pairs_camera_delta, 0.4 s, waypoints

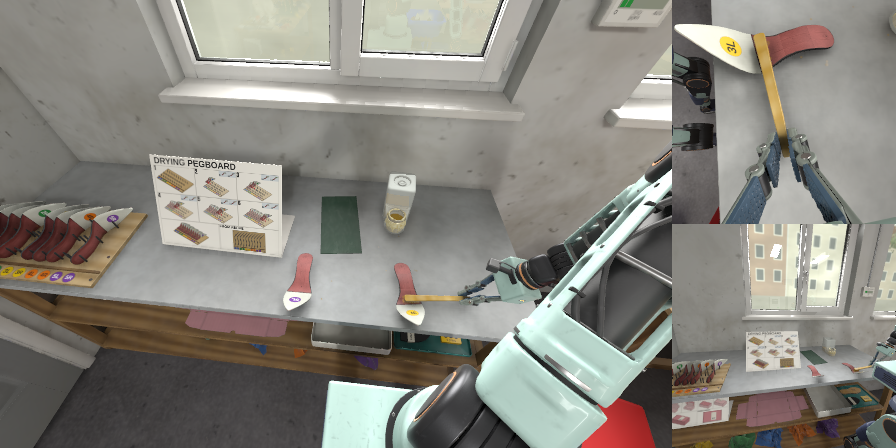R 371 207 778, -38 47 80, 1 -86 51, 13. Base. Head 6 49. Camera 761, 0 -66 -75

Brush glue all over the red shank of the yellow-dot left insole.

position x=-36 y=-2 z=-1 rotation rx=+0.0 ry=+0.4 rz=-0.3 grip=-4 | base forward=+0 left=+0 turn_left=+0.0 | head pan=-0.2 tilt=-0.1
